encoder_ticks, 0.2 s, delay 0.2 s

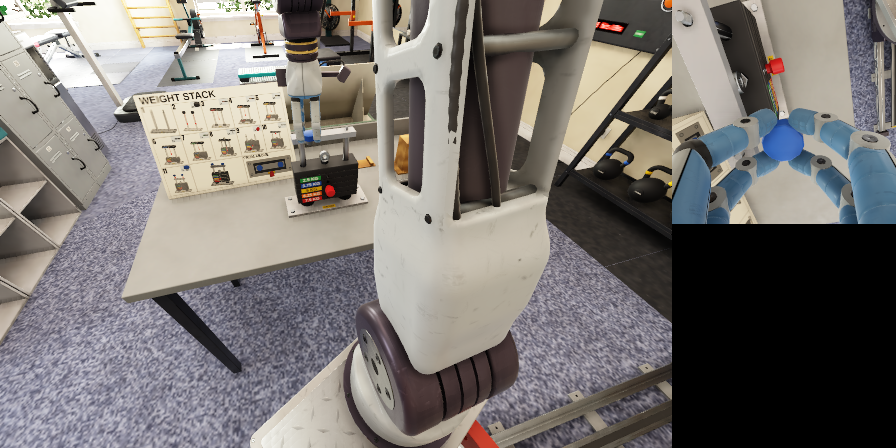R joints 21 12 105 0 63 -163, 749 -172 1054, -1 0 -100, -80 61 1, 8, tips 19 -13 145, 18 12 145, -18 11 145, -18 -12 145. Torso joints 356. Base. Head -41 46. Camera 292 138 1329, 53 -45 -72, -65 -76 0
2285,2188,3241,2044,2768,189,8,19,-13,145,18,12,145,-18,11,145,-18,-12,145,356,0,0,2048,1587,2572

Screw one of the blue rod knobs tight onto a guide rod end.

2273,2253,3127,2048,2817,148,0,18,-5,142,18,0,140,-18,-1,140,-18,1,139,356,0,0,2048,1588,2572
